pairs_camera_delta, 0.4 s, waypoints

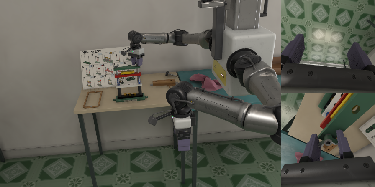R -22 -199 1763, 8 89 44, -76 -23 60, 37. L 144 158 954, 8 89 45, -2 -45 89, 94. Base. Camera 1628, -8 -89 -45

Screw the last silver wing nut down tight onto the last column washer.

R: position x=+1 y=-1 z=+2 rotation rx=+0.8 ry=+6.0 rz=+2.6 grip=+15 | L: position x=+0 y=+0 z=+1 | base forward=+0 left=+0 turn_left=+0.0
